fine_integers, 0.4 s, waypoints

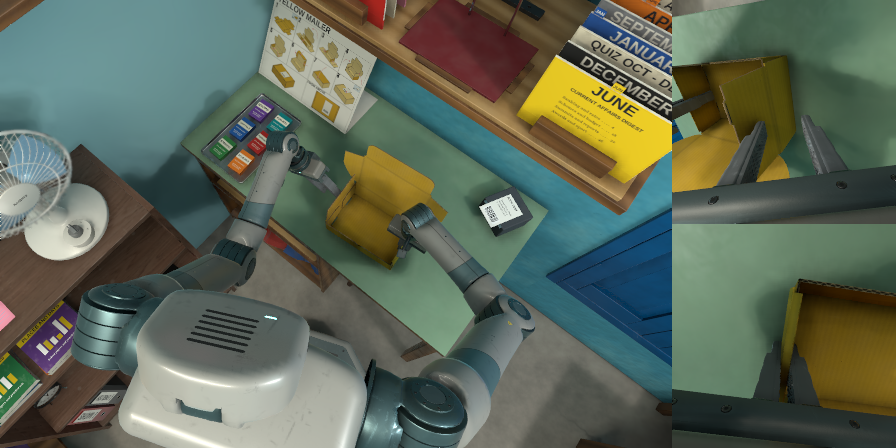R 552 -193 22, 0 0 -100, 30 95 0, 9. L 635 76 112, 2 -50 -87, 26 84 -48, 50. Base. Camera 90 -107 1369, 33 10 -94, 30 -96 0
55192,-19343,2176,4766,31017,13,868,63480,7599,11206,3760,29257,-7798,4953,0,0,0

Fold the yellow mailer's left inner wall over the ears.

55188,-19341,2072,4774,31049,-34,619,62244,3492,8341,3745,29172,-8124,4969,-3,-2,3
